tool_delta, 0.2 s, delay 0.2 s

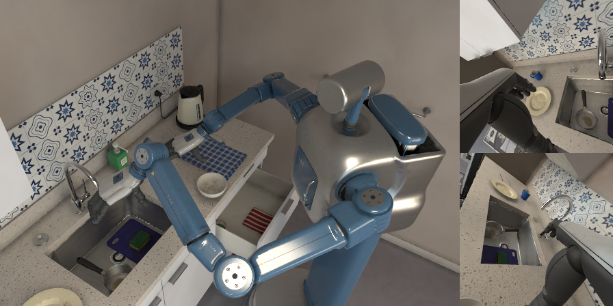R -170 1304 1289, -22 98 -2, -87 -20 -46, 136, tips 21 -52 149, 30 185 147, 5 185 148, -18 186 143, -43 177 119. L -328 1077 858, 0 100 0, 97 0 25, 136, tips 21 16 175, 30 -149 177, 6 -149 178, -18 -150 173, -40 -147 146. Camera 2432, 3 68 73, 100 -5 0

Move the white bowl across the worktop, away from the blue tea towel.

R517454509510503492500t500500499m500500500r500500500l499503496 L500500500500500500500
